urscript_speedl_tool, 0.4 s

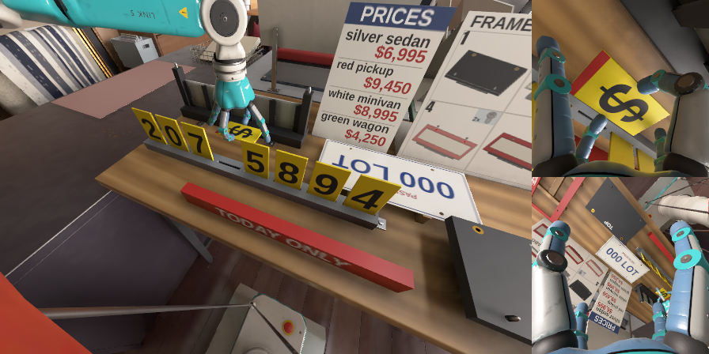R 377 -173 32, 0 100 0, -91 0 41, 126, tips 0 -73 123, 72 0 123, 0 72 123, -72 0 123. L -68 262 368, -1 100 0, 39 0 92, 50, tips 0 32 114, 82 0 119, 0 -31 114, -76 0 121. Base. Head 24 50. Camera 322, 0 77 64, 100 0 0

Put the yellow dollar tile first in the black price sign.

speedl(in_tool([0.000, 0.000, 0.000, 0.00, 0.00, 0.00]), a=5) # right
rq_move(0) # right
set_thumb([0.000, 0.000, 0.000]) # right
set_index([0.000, 0.000, 0.000]) # right
set_middle([0.000, 0.000, 0.000]) # right
set_ring([0.000, 0.000, 0.000]) # right
speedl(in_tool([0.002, -0.001, -0.108, 0.00, 0.00, 0.00]), a=5) # left
rq_move(185) # left
set_thumb([0.000, 0.000, 0.000]) # left
set_index([0.000, 0.000, 0.000]) # left
set_middle([0.000, 0.000, 0.000]) # left
set_ring([0.000, 0.000, 0.000]) # left
set_base([0.000, 0.000, 0.000])
set_head([0.00, 0.00])
